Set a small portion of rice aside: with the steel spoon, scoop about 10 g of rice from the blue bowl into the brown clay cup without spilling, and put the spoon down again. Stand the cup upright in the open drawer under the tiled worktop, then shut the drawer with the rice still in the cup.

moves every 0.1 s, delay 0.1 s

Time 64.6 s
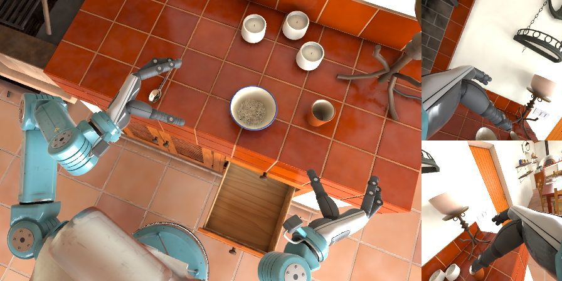C575 R562654271519540590598491483096t515488623i521606624m504606625e554658168 L481643313596526511505522403096t515512623i521394624m504394625e392683318

hold
Lm500502500
Li498500500m500519499
Li496500500m500544485
Li495500500m501556462
Lm502543456
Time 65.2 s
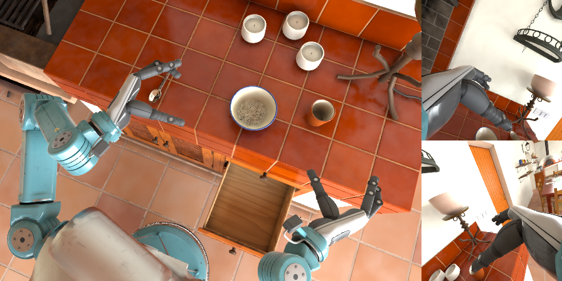C575 R562654271519540590598491483096t515488623i521606624m504606625e554658168 L481643313596526511505522403087t515512623i519395624m504426618e392683318

Li498500500m502519468
hold
Lm500501493
Li499501500m500500495
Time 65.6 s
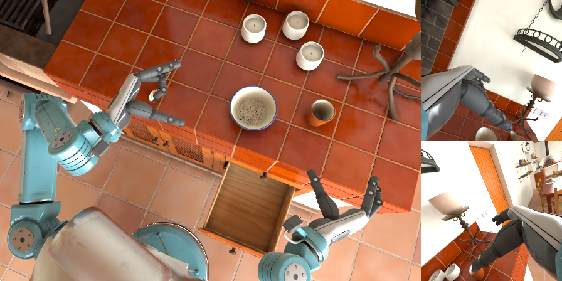C575 R562654271519540590598491483096t515488623i521606624m504606625e554658168 L481643313596526511505522403072t515512623i516395624m506456578e392683318

L500502504499499501500t500494501i499506501
L501506510498497503500t500489501i500511501
L502511520495495505500t500488501i500514499
L503516529493492507500t500489499i500513493
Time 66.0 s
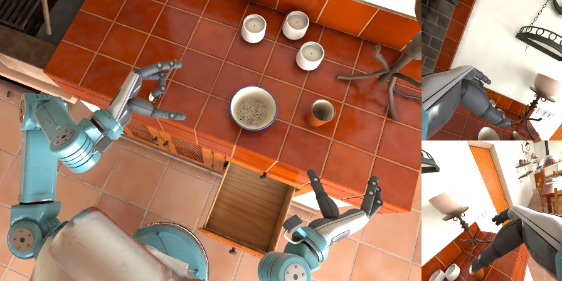C575 R562654271519540590598491483096t515488623i521606624m504606625e554658168 L481645316595529513507520402060t515504624i515404625m506456575e392683318

L503520535491490509500t500489494i500513486
L502523538490489511500t500487486i501512484
L500525538490489511500t500489484i501510489
L499527536490489511500t500491487i501510495e504497499
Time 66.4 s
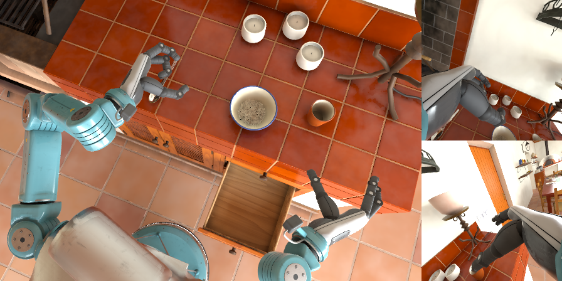C575 R562654271519540590598491483096t515488623i521606624m504606625e554658168 L482655332587545521519509402034t516488616i516422610m506456575e394683318

L498528533490489511500t501489494
L496528531491488511500t501490498
L494530529490488511500t501496499i501504500
L493531527490489511500i500503500
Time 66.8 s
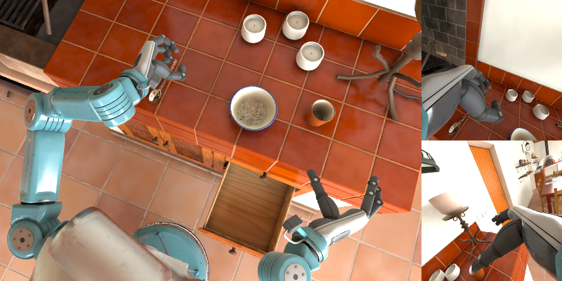C575 R562654271519540590598491483096t515488623i521606624m504606625e554658168 L480669348572564527537498407018t517476607i517430607m506456575e398683318

L491532525490489511500t500501500
L490532524490488511500t500498500
L491533523490488511500t500500501
L491533523490489511500t500497499i500504499m500500499
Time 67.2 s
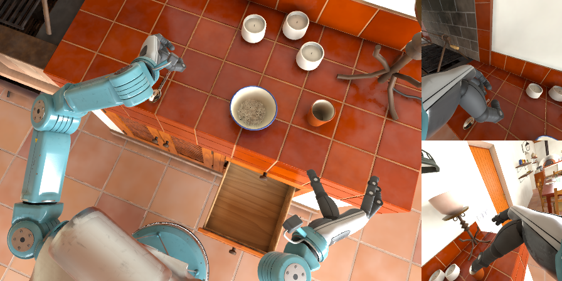C575 R562654271519540590598491483096t515488623i521606624m504606625e554658168 L476684358556578527553492415017t517476606i517432607m506456574e402685318

L490533523490489512500t500498500i500500501m500500499e512500497
L490533523490489512500t500496499i500503499e514497496
L490532520491489511500t501499500i500498500m500500501e513495495
L489533517491488511500e514494494
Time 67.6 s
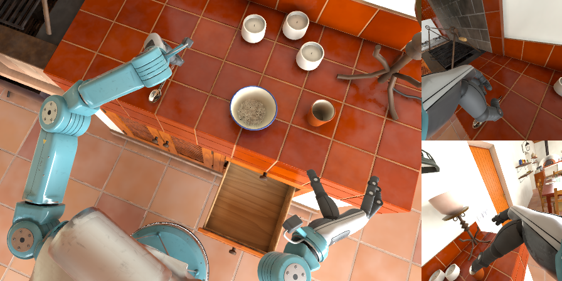C575 R562654271519540590598491483096t515488623i521606624m504606625e554658168 L471699368537590522567491427013t517473606i517434607m506456574e408684316

L487532511490488511500e517494494
L486532507490489511500e519498495
L485531503490489511500e516504494
L484531497490489511500
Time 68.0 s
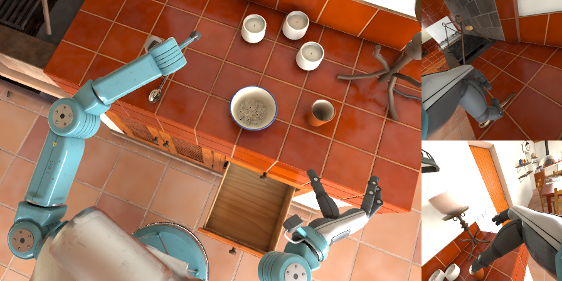C575 R562654271519540590598491483096t515488623i521606624m504606625e554658168 L465711371520597514579493439015t518474606i517432607m506456575e414683314

L485530493491489510500
L486528490492490510500e510509498
L488523490493493508500e505501498
L491515492495495505500e503497499
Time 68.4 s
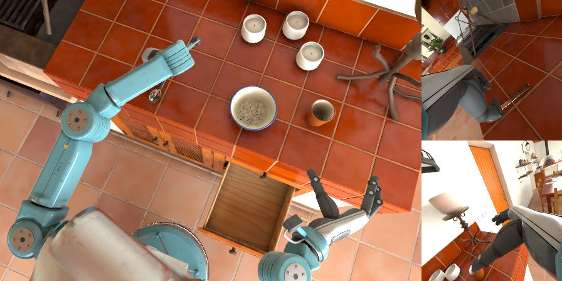C575 R562654271519540590598491483096t515488623i521606624m504606625e554658168 L458724368504600504588498452015t518474606i517432607m506456575e419687313

L494507495497497503500e501497499
L497503498
hold
L500500500
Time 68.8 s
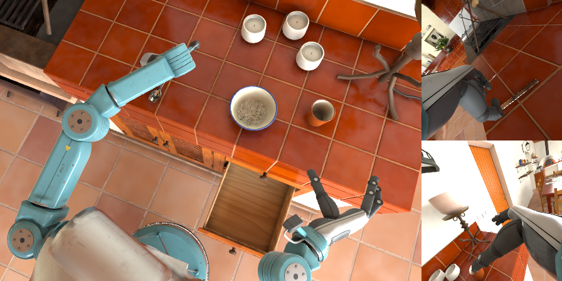C575 R562654271519540590598491483096t515488623i521606624m504606625e554658168 L456727366500600500589500455015t518474606i517432607m506456575e420686312

hold
L500505500
L499511500
L499518500
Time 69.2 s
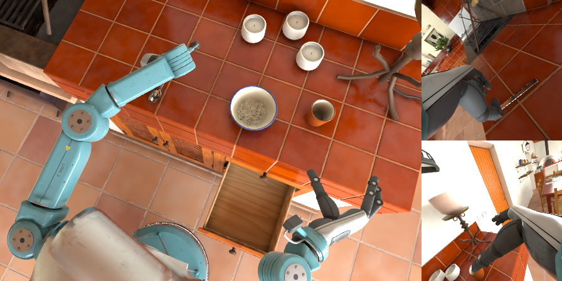C575 R562654271519540590598491483096t515488623i521606624m504606625e554658168 L456729366500600500589500455015t518474606i517432607m506456575e419687313

L499524500
L499524499
L499519499
L500513500
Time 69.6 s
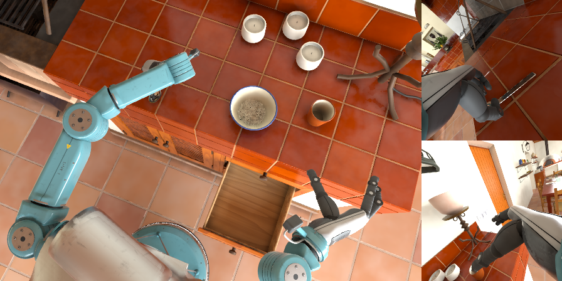C575 R562654271519540590598491483096t515488623i521606624m504606625e554658168 L456738366500600500589500455015t518474606i517432607m506456575e417692315

L500511500
L500510500
L500510500
L500510500
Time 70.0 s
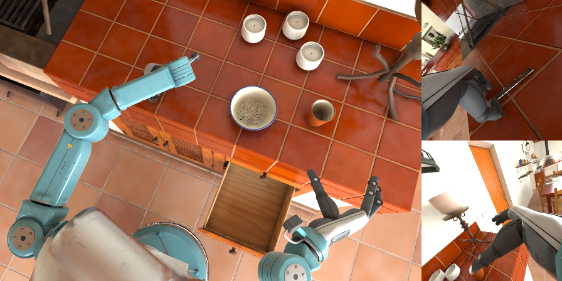C575 R562654271519540590598491483096t515488623i521606624m504606625e554658168 L456742366500600500589500455015t518474606i517432607m506456575e417694315

L500510500
L500507500
hold
Li500500501
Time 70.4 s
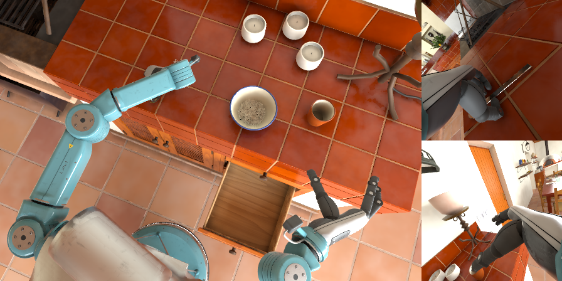C575 R562654271519540590598491483096t515488623i521606624m504606625e554658168 L456745366500600500589500455014t518474606i518432607m506456575e417696315

Lt499500500
hold
L501502500t500495501i500504501
hold
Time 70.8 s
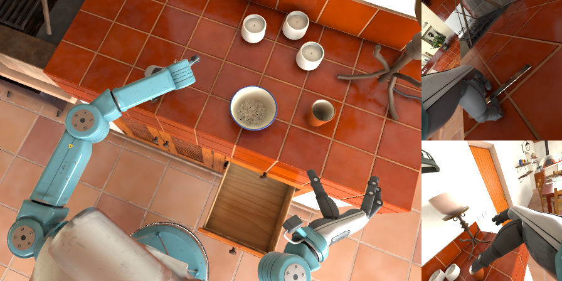C575 R562654271519540590598491483096t515488623i521606624m504606625e554658168 L455745366500600500589500455014t517474606i518433607m506456575e417696315

Li500504500
Lt500498500i500505501
hold
Lt500498500i500505501
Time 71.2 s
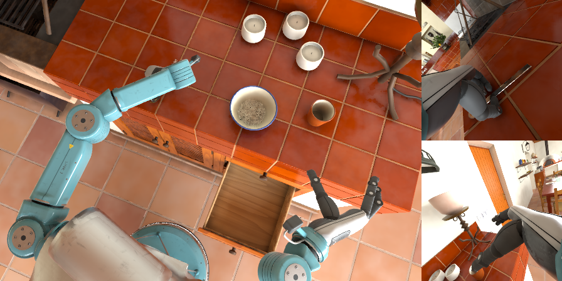C575 R562654271519540590598491483096t515488623i521606624m504606625e554658168 L456745366500600500589500455007t517469607i518438608m506456575e417696315

Lt500498500i500505500
Lt500497500i500505500
Lt500497500i500505500
Lt500497500i500505501
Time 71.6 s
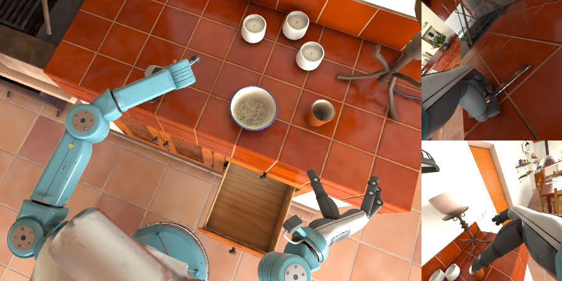C575 R562654271519540590598491483096t515488623i521606624m504606625e554658168 L456745366500600501589500455002t517466607i518443608m506456575e417696315

Lt500500499i500501499
Lt501498498i501503498m500500498
Lm500500497
Lt501496499i501504499
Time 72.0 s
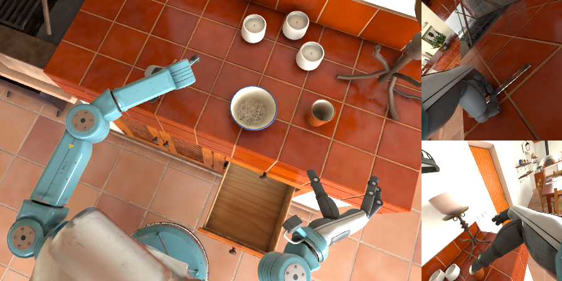C575 R562654271519540590598491483096t515488623i521606624m504606625e554658168 L456745366500600500589500455002t518466606i519443607m506456574e417696315

Lm500500497
Lt500496498i500505498m500500497
Lt500495498m500500497
L500500500t501494497i501506497m500500497
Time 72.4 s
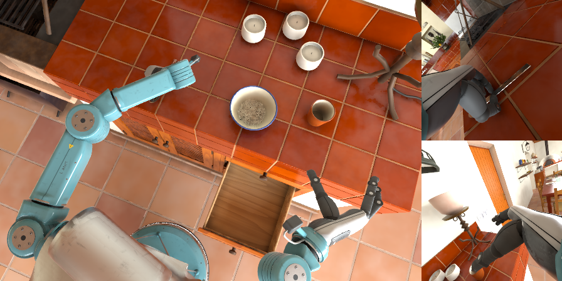C575 R562654271519540590598491483096t515488623i521606624m504606625e554658168 L456745366500600501589500455002t517466606i519443608m506456569e417696315

L500497500
L500493500t501494497m500500497
L500490499
L500489499m500500497
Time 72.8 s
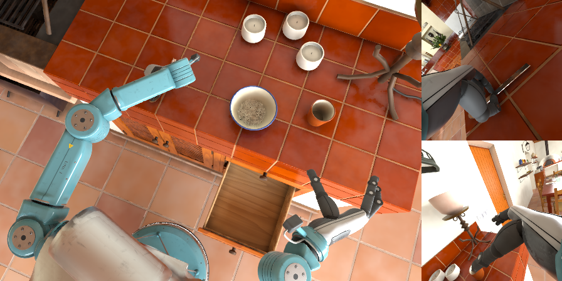C575 R562654271519540590598491483096t515488623i521606624m504606625e554658168 L456743366500600500589500455002t518466606i519444608m506456567e417695315

L500490500
L501487500500501500500
L501483500500502500500t500494497m500499498
L501484498500506500500e495485500
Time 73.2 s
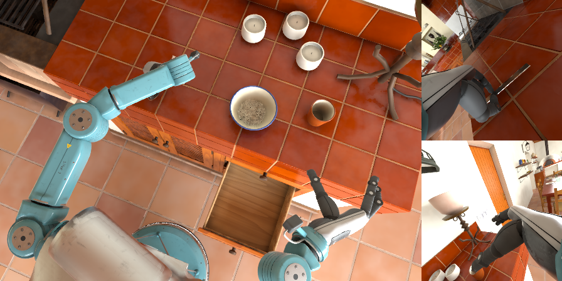C575 R562654271519540590598491483096t515488623i521606624m504606625e554658168 L456737366500600500589500454002t518466607i519444608m506456564e417692315

L502492497500511500500e489484502
L503498496500515500500e483488503
L504500495499518500500
L505499494499519500500
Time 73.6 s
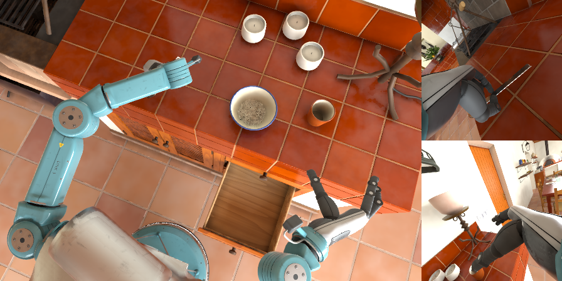C575 R562654271519540590598491483096t515488623i521606624m504606625e554658168 L457735364500600500579500439002t518466607i519443608m506455563e413687315

L505499494500519500500
L504500494500519500500
L504500494500519499500
L505500494500518499500
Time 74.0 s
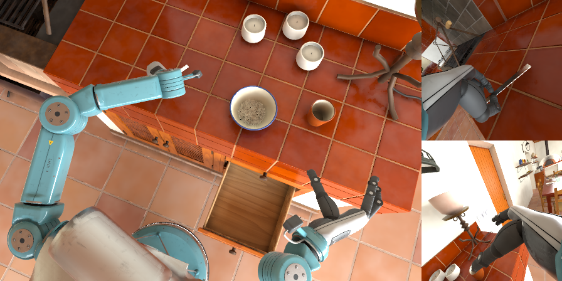C575 R562654271519540590598491483096t515488623i521606624m504606625e554658168 L459735361500600500559500419002t518466607i519443608m506455563e405686317

L505500494500518500500
L505500495500519500500e485496501
L504500495499519500500e485496501
L504500494499519500500e485498501
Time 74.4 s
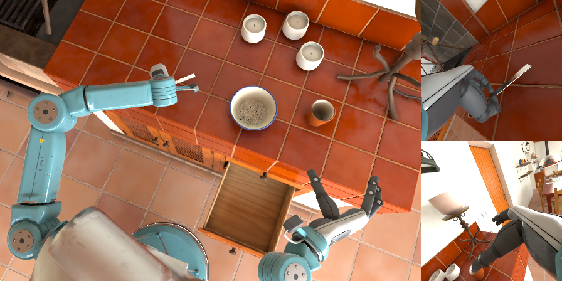C575 R562654271519540590598491483096t515488623i521606624m504606625e554658168 L461735359500600500534500406002t518466606i519443608m506455563e399685318

L505500494500519500500e486503502
L505499494500519500500e486506502
L504500494500519500500e484504501
L504500495500519499500
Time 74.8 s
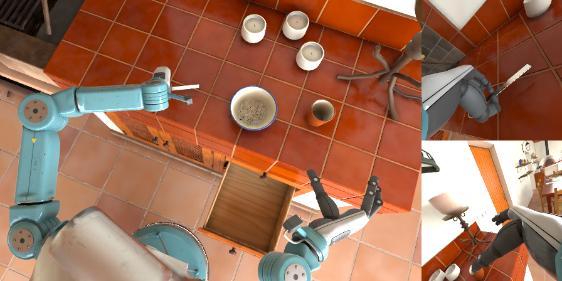C575 R562654271519540590598491483096t515488623i521606624m504606625e554658168 L463735356500600500503500400002t518466606i519443608m506455563e391686319

L504501494500519499500
L504501494499518500500
L505500494499518500500
L505499494500519500500
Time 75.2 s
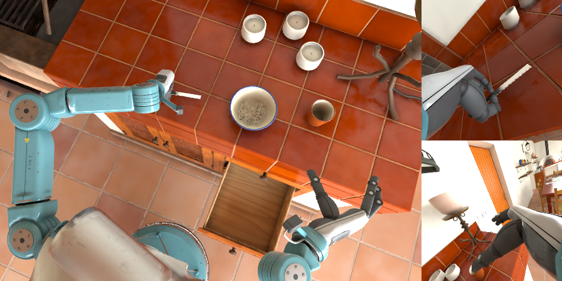C575 R562654271519540590598491483096t515488623i521606624m504606625e554658168 L465735354500600500479500402002t518466606i519443608m506455563e387687319

L504500495500519500500
L504500495500519500500
L505500494500519499500e490501499
L505500494500519499500
